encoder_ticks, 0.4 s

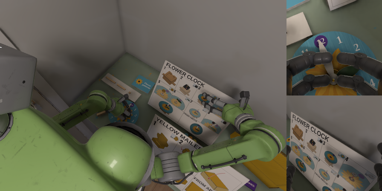R joints 58 -8 62 84 118 -145 102, 458 -418 361, 74 35 -57, 43 -90 0, 126, tips 18 -74 147, 18 74 147, -18 74 147, -18 -74 147. L joints -35 -62 78 80 24 -83 110, 369 -12 85, 37 -27 -89, -63 -78 -2, 5, tips 18 10 131, 18 -10 131, -18 -13 130, -18 12 129. Torso joints 752. Base. Camera 39 -274 991, 43 21 -88, 40 -92 -2
2708,1952,2757,3005,3396,403,3210,126,18,-74,147,18,74,147,-18,74,147,-18,-74,147,1645,1347,2938,2962,2326,1106,3297,5,18,10,131,18,-10,131,-18,-13,130,-18,12,129,752,0,0,2048

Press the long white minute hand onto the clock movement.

2707,1954,2758,3004,3396,402,3212,126,18,-74,147,18,74,147,-18,74,147,-18,-74,147,1645,1345,2931,2962,2323,1115,3293,5,18,10,131,18,-10,131,-18,6,121,-18,-5,122,751,0,0,2048
